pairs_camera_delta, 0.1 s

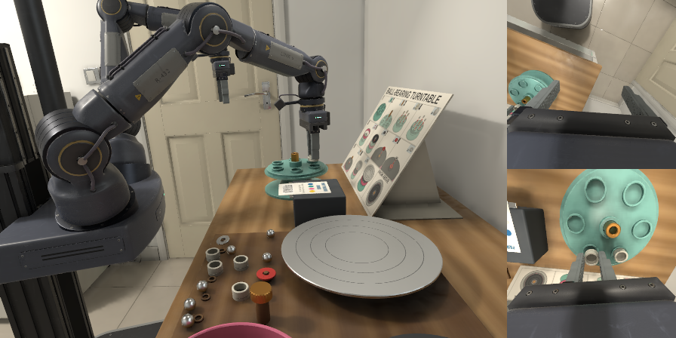R 168 -43 890, 9 96 27, -10 -26 96, 25. L -101 -238 1084, 8 96 28, -20 -25 95, 110. Base. Camera 329, -8 -96 -28

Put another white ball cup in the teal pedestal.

R: position x=+0 y=+0 z=-1 rotation rx=+0.1 ry=+0.0 rz=-0.1 grip=-25 | L: position x=+0 y=+0 z=+0 | base forward=+0 left=+0 turn_left=+0.0
